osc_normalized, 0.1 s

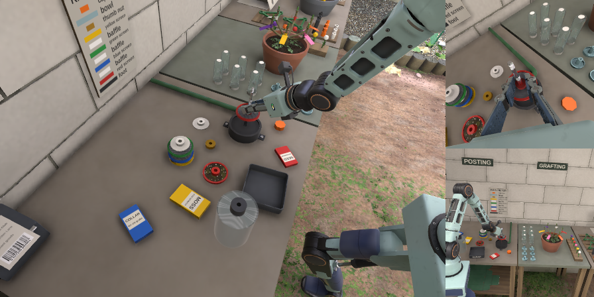R 524 -322 119, 60 -39 -70, -54 -84 0, 24. Base. Camera 468 301 666, 13 -62 -78, -95 -30 8

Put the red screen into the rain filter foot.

[0.001, 0.000, -0.078, 0.000, 0.000, 0.000, 0.79, 0.000, 0.000, 0.000]
